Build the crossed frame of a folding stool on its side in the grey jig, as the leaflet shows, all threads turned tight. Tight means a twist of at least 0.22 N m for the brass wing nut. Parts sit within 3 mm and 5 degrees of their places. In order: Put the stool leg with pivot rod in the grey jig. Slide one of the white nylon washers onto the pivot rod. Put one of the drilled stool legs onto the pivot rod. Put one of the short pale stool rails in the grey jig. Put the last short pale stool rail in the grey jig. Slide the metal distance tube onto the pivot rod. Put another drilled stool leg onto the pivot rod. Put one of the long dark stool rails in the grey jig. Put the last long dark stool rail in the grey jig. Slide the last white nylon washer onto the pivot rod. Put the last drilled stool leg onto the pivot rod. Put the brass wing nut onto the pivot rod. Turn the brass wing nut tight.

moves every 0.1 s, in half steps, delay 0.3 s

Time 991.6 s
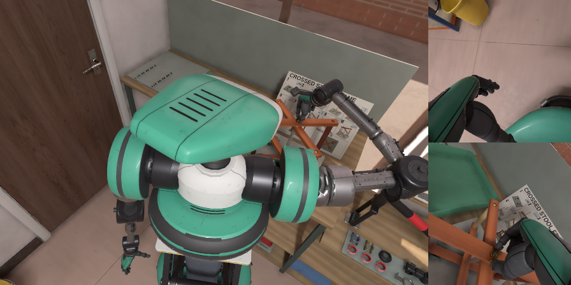C549 R596673438499600491502509600009t513530625i516563625m506544574r490541566l479539559e636634343 L424846352547588500585455529096t515512623i521394624m504394625r487393622l472396602e440710354

R501500504502482499500t512500498i497505499
R499498506502460499500t513493498i497512499
R498496504501442497500t512487499i497519499
R496490501502436499500t509486499i498518499
R494470499500450500500t503489499i500507500
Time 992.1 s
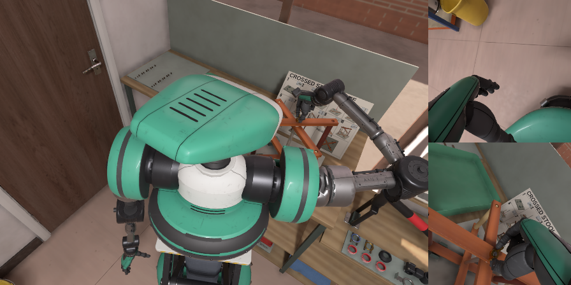C549 R596672438500600491496509600009t514530624i515564626m506544574r490541566l479539559e636634343 L424846352547588500585455529096t515512623i521394624m504394625r487393622l472396602e440710354

R496450498503472501500t494494501i502499501
R497444492508498502500t490498501
R498446487514520503500t491501501
R499450484518536502500
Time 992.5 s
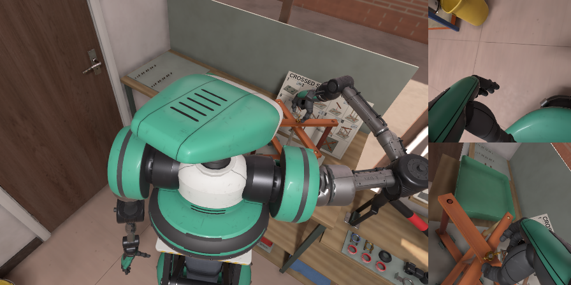C549 R596670438504600492456509589033t526515623i513583624m506544574r490541566l479539559e636634344 L424846352547588500585455529096t515512623i521394624m504394625r487393622l472396602e440710354

R498452482521546502500
R495452482522550504500
R495454482522550504500t499500500
R495458482521548502500
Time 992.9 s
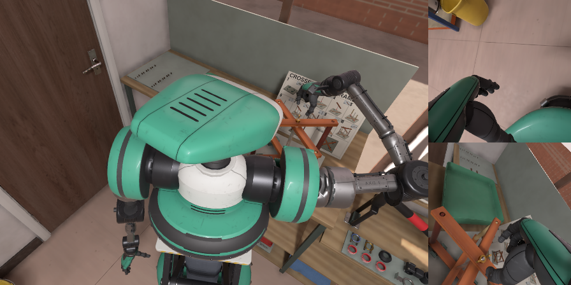C549 R595657436503600503469498595033t516514624i515580626m506544574r490541566l479539559e636634340 L424846352547588500585455529096t515512623i521394624m504394625r487393622l472396602e440710354

R494458485521546502500
R494464487518540502500
R495470489516534501500
R497478492511526502500
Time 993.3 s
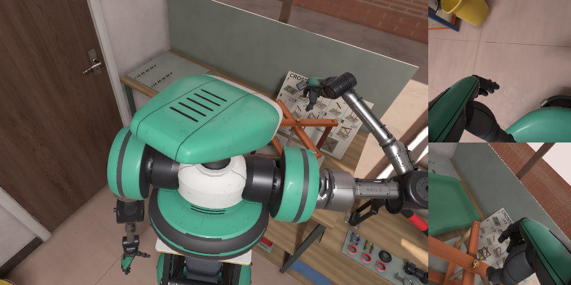C549 R594648433505598519505480598033t515514624i515580626m506544574r490541566l479539559e636635334 L424846352547588500585455529096t515512623i521394624m504394625r487393622l472396602e440710354

R498484494508520502500
R498490497
hold
hold
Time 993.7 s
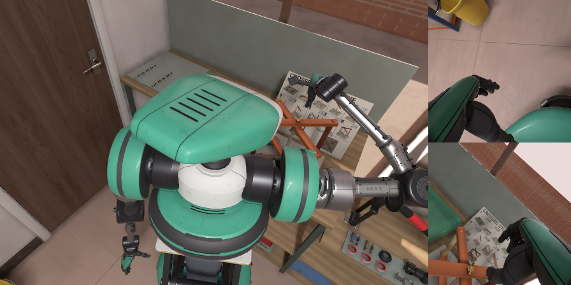C549 R594642431509595529528470591033t515514624i515580626m506544574r490541566l479539559e636634335 L424846352547588500585455529096t515512623i521394624m504394625r487393622l472396602e440710354

hold
hold
hold
hold
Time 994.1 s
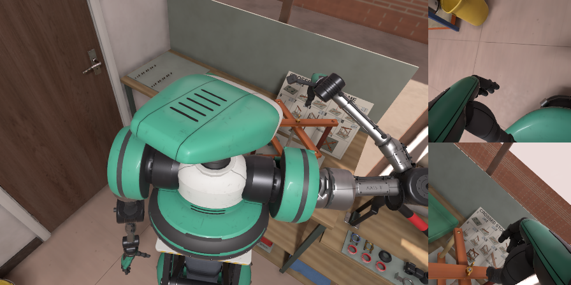C549 R593641431510595529531469590033t515514624i515580626m506544574r490541566l479539559e636633336 L424846352547588500585455529096t515512623i521394624m504394625r487393622l472396602e440710354

hold
hold
hold
hold
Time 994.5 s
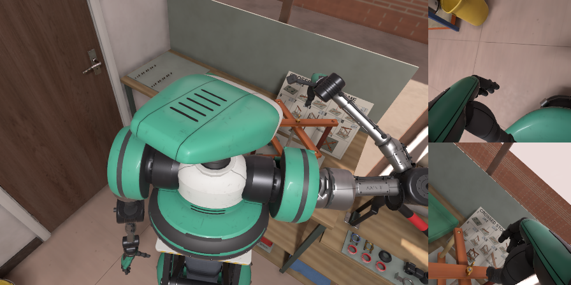C549 R593641431510595529530469590033t515514624i515580626m506544574r490541566l479539559e636633336 L424846352547588500585455529096t515512623i521394624m504394625r487393622l472396602e440710354

hold
hold
hold
hold
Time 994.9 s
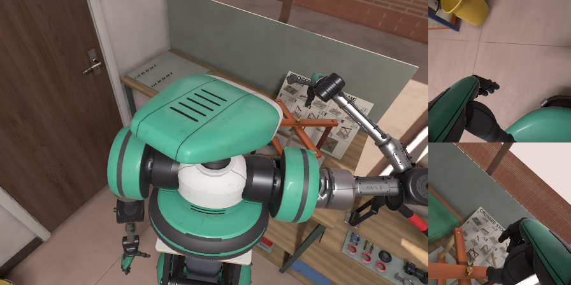C549 R593641431510595529530469590033t515514624i515580626m506544574r490541566l479539559e636633336 L424846352547588500585455529096t515512623i521394624m504394625r487393622l472396602e440710354

done
